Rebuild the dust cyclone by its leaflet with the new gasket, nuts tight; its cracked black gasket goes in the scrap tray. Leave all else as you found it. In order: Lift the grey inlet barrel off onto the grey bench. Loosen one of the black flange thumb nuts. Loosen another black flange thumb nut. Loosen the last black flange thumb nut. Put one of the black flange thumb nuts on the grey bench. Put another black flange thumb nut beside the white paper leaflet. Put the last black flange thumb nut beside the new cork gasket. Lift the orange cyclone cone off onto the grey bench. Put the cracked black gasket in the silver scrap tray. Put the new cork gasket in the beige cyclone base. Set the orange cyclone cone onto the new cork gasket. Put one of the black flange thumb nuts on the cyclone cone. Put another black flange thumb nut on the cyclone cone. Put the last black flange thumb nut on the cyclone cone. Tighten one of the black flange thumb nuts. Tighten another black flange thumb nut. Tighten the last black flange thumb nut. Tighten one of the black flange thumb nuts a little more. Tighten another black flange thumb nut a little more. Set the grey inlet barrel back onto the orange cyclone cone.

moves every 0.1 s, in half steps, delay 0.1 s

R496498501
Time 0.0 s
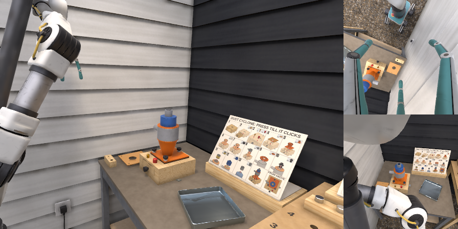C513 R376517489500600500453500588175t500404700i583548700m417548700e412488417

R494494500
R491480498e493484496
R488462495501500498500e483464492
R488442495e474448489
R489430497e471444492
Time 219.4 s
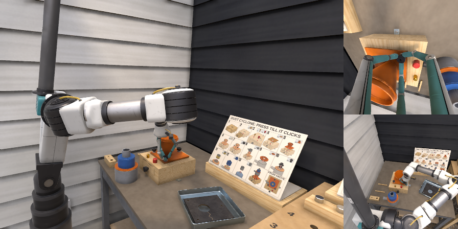C513 R497616505513595527401515495018t500485698i514503697m485510699e507528401

hold
R493494506502500499500t500527489i467486485m538474479
Rt500508498i492492497m518496495
Rt500496502i506497501m504505500
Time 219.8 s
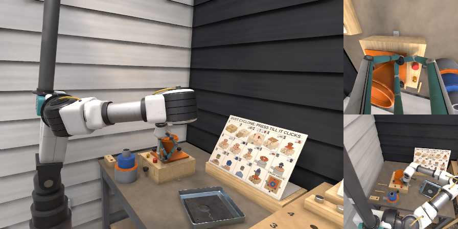C513 R498617504513595527401515495020t500489696i505513696m475498700e506528401

Rt500497501i506498501m502505500
Rt500497500i505497500m502505499
R495496506502492499500t500499499i504497500m500506500
R501496502500458500500t500496500i506500500m498507500
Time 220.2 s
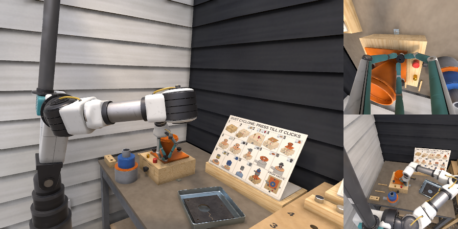C513 R497616505514595527401515496026t500481698i514510697m478505700e507528402

R504498501500418500500t500494501i507502501m499506500
R508498500500388500500t500494501i508503502m500504500
R510500499500378500500t500497501i504502502e500540471
R506496500502408499500i501501501m500501500e500526485
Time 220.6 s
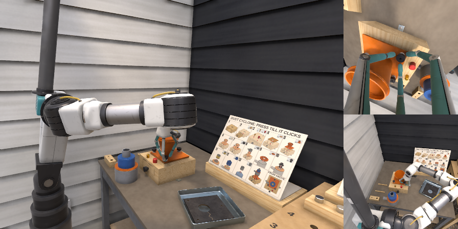C513 R497616506501595530411515456038t500475699i523512699m477512700e506531398

R502496501502444499500
hold
hold
hold
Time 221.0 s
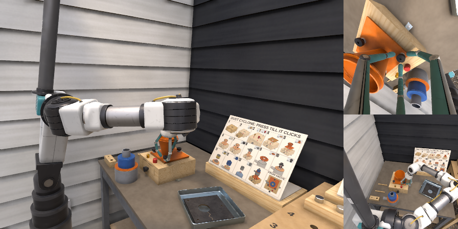C513 R497616506492595529430515431039t500475699i523513700m477512700e506534396

hold
Rt500502500i497499500m503499500
R498498501500502500500t500508500i492496500m508496500
Rt500512500i489494500m511494500
R498498499500504500500t500507500i494497500m506497500
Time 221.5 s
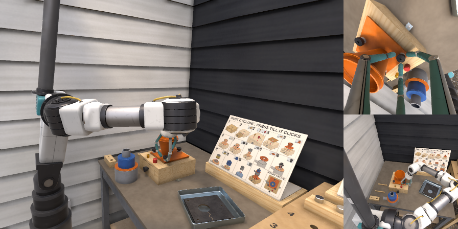C513 R497616506492595530430515430032t500478699i520511700m480511700e506534396

R496498499500518500500t500509496i486492494m514492494
R494498500500536500500t500523489i468481483m533481483
R492498500500556500500t500537481i453473471m548473470
R492496500500568500500t500537482
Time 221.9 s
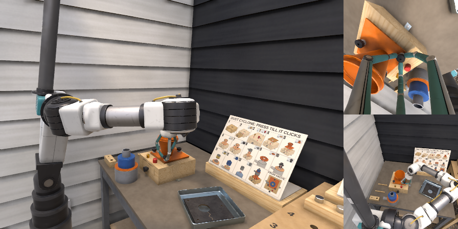C513 R497616506494595530425515436022t500483698i515508699m485508699e506534396

R491496498500574500500m545473472
R493496498502576499500i450478473m542472474e498474515
R493496498502568499500i448481472m539470475
R492496500502558499500t500536484i450484474m540466474
